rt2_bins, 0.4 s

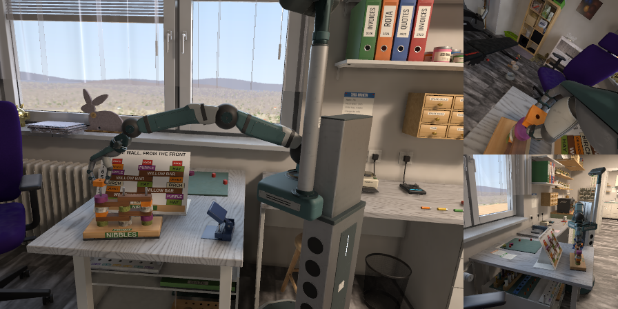R 557 616 967, -10 14 -99, 80 59 0, 33, tips 15 21 124, 23 68 125, 7 69 125. Base. Camera -547 1021 1341, 69 -69 -23, -70 -71 4

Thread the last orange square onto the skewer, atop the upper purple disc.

0 129 128 120 128 128 128 207 128 128 128 128 128 128 128 128 128 128 128 128
